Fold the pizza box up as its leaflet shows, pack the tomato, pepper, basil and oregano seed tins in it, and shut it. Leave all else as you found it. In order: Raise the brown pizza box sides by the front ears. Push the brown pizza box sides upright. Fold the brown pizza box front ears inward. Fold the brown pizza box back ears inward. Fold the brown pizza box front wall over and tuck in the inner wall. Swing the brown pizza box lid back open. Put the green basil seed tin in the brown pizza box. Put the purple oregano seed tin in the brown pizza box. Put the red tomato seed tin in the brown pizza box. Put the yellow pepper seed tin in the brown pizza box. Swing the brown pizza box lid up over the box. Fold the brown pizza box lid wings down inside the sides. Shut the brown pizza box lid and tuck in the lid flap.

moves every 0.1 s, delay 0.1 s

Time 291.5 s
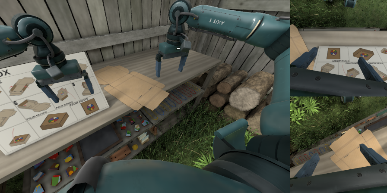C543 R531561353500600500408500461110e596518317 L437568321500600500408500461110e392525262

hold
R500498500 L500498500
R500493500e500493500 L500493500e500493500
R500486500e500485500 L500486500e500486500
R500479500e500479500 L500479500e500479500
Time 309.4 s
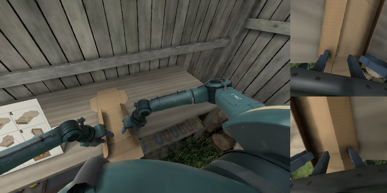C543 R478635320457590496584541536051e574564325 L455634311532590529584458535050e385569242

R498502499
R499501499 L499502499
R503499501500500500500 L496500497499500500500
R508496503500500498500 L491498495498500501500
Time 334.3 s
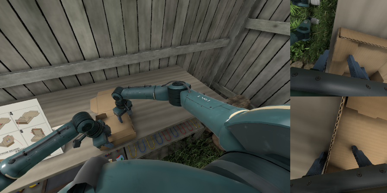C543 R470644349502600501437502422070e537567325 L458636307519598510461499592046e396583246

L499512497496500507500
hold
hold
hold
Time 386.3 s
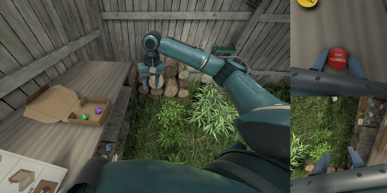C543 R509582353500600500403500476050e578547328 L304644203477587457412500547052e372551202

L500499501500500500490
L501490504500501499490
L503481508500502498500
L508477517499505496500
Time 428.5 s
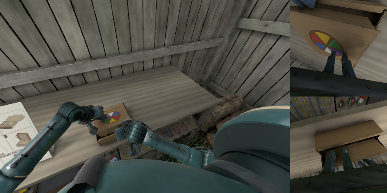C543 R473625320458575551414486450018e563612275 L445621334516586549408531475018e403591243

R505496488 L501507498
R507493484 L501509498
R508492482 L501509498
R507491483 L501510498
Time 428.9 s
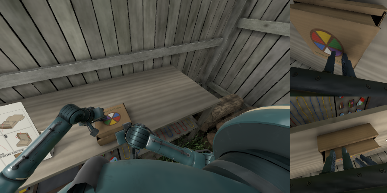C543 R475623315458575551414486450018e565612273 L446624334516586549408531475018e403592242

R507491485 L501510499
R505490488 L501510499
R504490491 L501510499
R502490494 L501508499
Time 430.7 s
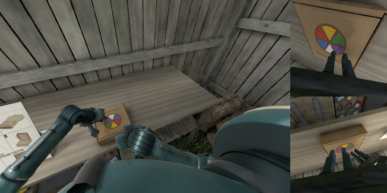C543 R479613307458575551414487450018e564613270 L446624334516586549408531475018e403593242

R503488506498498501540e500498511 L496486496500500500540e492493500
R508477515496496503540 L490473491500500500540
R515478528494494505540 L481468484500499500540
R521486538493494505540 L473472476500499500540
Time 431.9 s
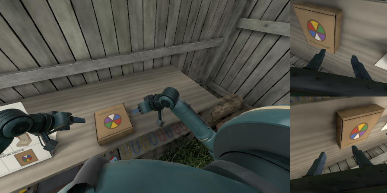C543 R495606336446576536423472443070e579605283 L423607314515586549409531474070e385582222

hold
R499500500
hold
hold
hold
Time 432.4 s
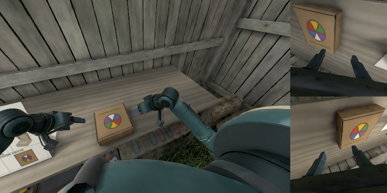C543 R495606336446576536423472443070e578605283 L423607314515586549409531474070e385582222

hold
hold
hold
hold
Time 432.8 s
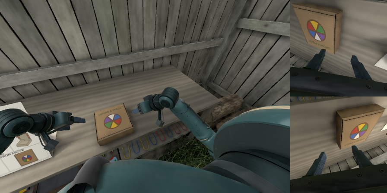C543 R495606336446576536423472443070e578606283 L423607314515586549409531474070e385582222

hold
hold
hold
hold
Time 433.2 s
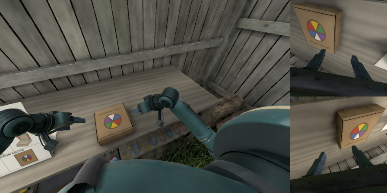C543 R495606336446576536423472443070e578606283 L423607314515586549409531474070e385582222

done
